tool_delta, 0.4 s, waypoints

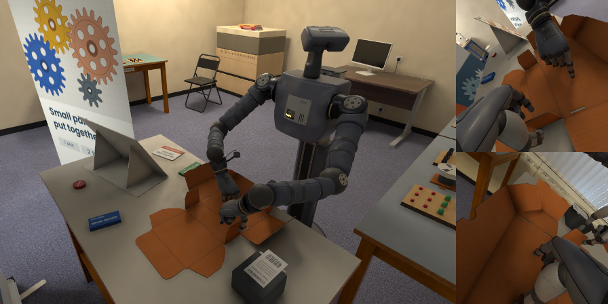R 34 744 885, -1 100 -1, 58 0 -82, 60, tips 15 -5 125, 14 95 126, 7 45 63, -10 43 56, -22 42 51. L 42 681 694, 2 100 2, 77 0 -63, 23, tips 15 -21 124, 15 -73 125, 7 -43 74, -9 -40 66, -21 -39 60. Base. Camera 1559, 1 49 87, 100 -3 0

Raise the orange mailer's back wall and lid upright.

R501497512501501500485t500513502i501491502m500500500r499500500l500499501 L499500503500500500499t500500500i500501500m500500500r500500499l500500500 B500500500
